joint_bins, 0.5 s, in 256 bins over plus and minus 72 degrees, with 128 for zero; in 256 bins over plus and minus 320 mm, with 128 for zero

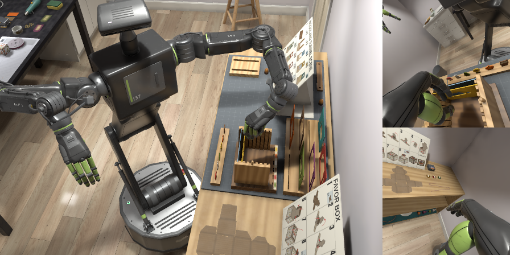R joints 16 114 13 122 104 -70 37, 373 -343 383, 0 0 -100, 100 0 0, 96, tips 15 -12 123, 21 106 124, 4 106 125, -13 107 122, -28 104 102. L joints 100 60 -102 89 132 -78 -88, 452 265 196, 9 -3 -100, 32 95 0, 15, tips 15 -31 124, 24 -62 125, 6 -62 125, -10 -41 65, -22 -40 58. Torso joints 464. Base. Camera 1189 -407 1332, -59 32 -74, 54 84 -7

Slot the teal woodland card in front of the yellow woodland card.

128 128 128 128 128 128 128 255 128 128 128 128 128 128 128 128 128 128 128 128 128 128 128 132 152 125 136 109 156 180 42 128 128 128 128 128 128 128 128 128 128 128 128 128 128 128 128 128 128 128
